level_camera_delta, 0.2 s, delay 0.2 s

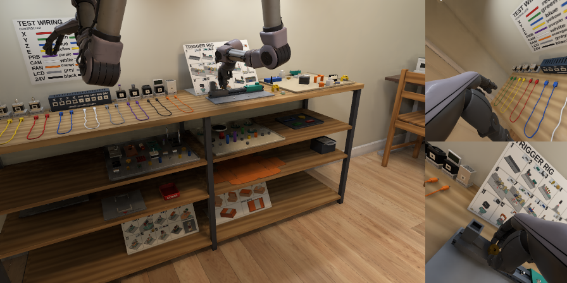R 43 323 1491, -1 100 -1, -32 0 95, 20, tips 14 29 124, 22 64 125, 5 65 124, -11 40 63, -27 37 57. L -537 96 1089, -25 97 -4, 97 25 -6, 96, tips 15 12 123, 26 -105 124, 5 -106 125, -16 -106 122, -40 -102 103. Base. Camera 1236, -2 39 92, 100 5 0

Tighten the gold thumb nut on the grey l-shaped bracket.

R499500502500593499484t502508498i500496499m500497499r500501495l500500497 L500500500 B500500500
